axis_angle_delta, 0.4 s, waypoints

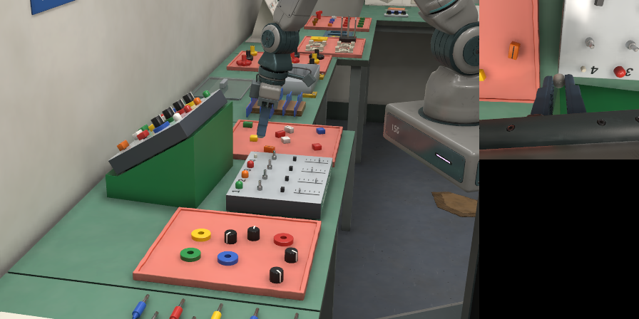R 459 -194 878, 16 -6 -98, 35 94 0, 14. Base. Camera 979 1271 1420, -28 -89 -37, -95 30 0

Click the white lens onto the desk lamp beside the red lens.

position: 2.4 3.2 -2.1; rotation: -0.01 0.02 -1.00 9.5; gripper: 0.0
base: 0.0 0.0 0.0
